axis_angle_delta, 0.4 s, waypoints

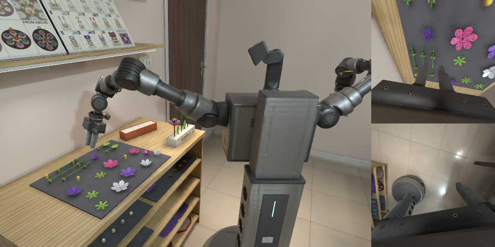R 361 -520 184, 0 0 -100, 0 -100 0, 110. L 75 812 125, -20 25 -95, -59 -80 -9, 26. Base. Camera -932 370 654, 92 -1 -38, -1 -100 1

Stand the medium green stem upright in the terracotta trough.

right position: 0.0 0.0 0.0; rotation: -0.66 0.59 -0.46 0.1
left position: -8.3 6.1 -6.2; rotation: 0.20 0.86 0.47 20.0
base: 0.0 0.0 0.0
